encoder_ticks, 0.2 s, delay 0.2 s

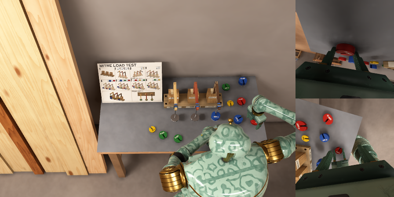R joints 24 72 -27 132 119 -125 -9, 305 -342 224, -6 -1 -100, -98 -18 7, 78. L joints 33 -10 -72 61 56 -44 -17, 343 -237 20, 9 -71 -70, 99 12 0, 55. Torso joints 419. Base. Camera -320 385 1961, 48 -9 -87, -26 -96 -5
2317,2864,1745,3547,3405,630,1950,78,2419,1937,1234,2740,2690,1548,1853,55,419,0,0,2048

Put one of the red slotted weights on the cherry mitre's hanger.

2317,2865,1745,3548,3406,630,1951,78,2421,1951,1247,2808,2671,1484,1932,45,419,0,0,2048
